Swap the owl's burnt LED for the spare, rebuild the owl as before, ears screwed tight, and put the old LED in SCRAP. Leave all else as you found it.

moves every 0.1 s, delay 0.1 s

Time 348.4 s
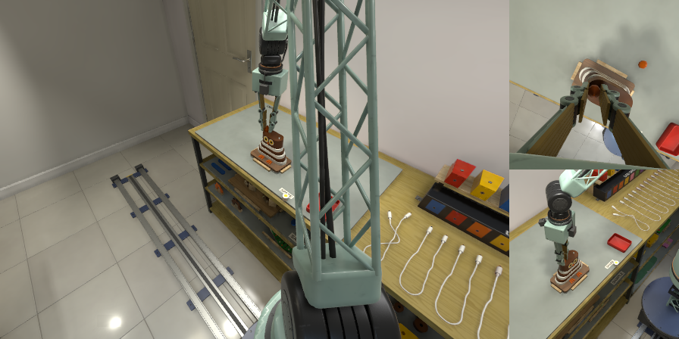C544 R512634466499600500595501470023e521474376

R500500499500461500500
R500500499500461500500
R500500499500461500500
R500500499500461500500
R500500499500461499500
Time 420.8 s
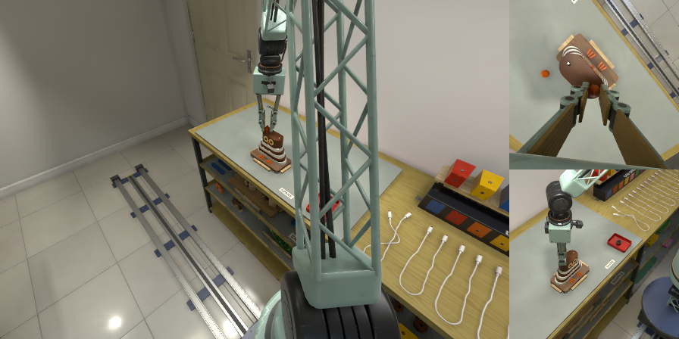C544 R512634466500600500401500515023e520474376

R500501500500540500500
R500501500500540500500
R500501500500540500500
R500501500500540500500
R500501500500540500500
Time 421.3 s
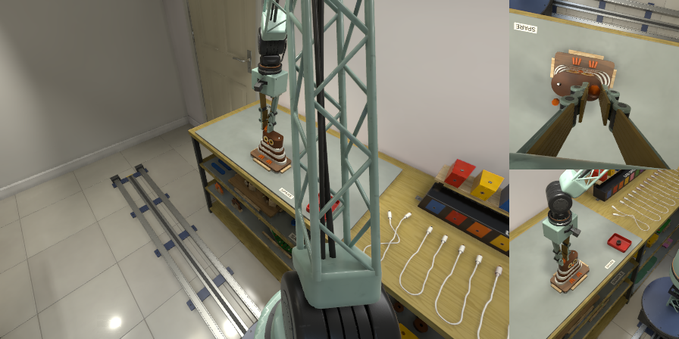C544 R512634466500600500440500580023e520474376

R500501500500540500500
R500501500500539500500
R500501500500540500500
R500501500500540500500
R500501500500540500500
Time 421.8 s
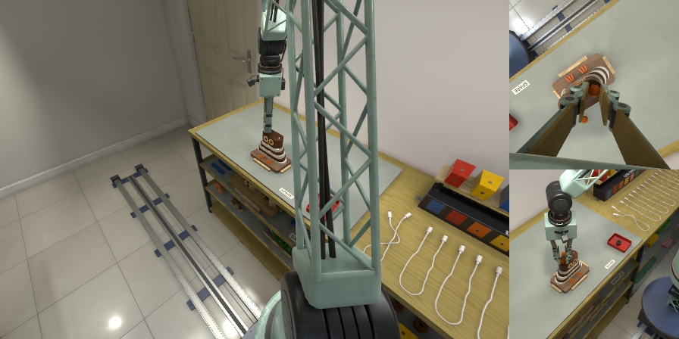C544 R512634466500600500505500600023e520474376

R500501500500540500500
R500501500500540500500
R500501501500540500500
R500501501500540500500
R500501501501539500500
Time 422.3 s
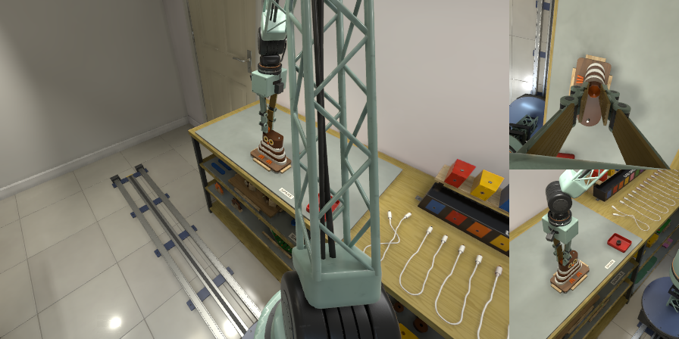C544 R512634466500600500574500568023e520474376

R500501500501540500500
R500501501500540500500
R500501501500540501500
R500501501500540500500
R500501501500540500500
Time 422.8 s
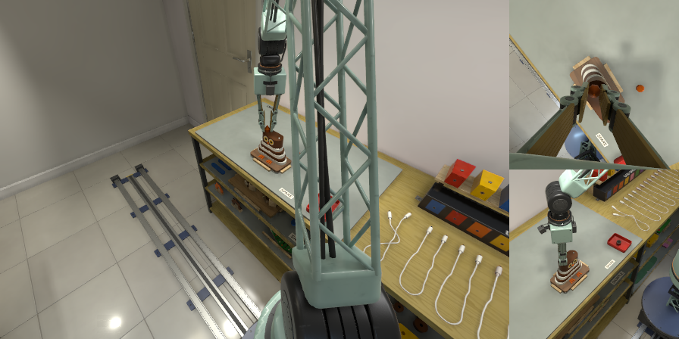C544 R512634466500600500600500497023e520474376

R500501501500540500500
R500501500501540500500
R500501501501540500500
R500501501500540500500
R500501501500540501500
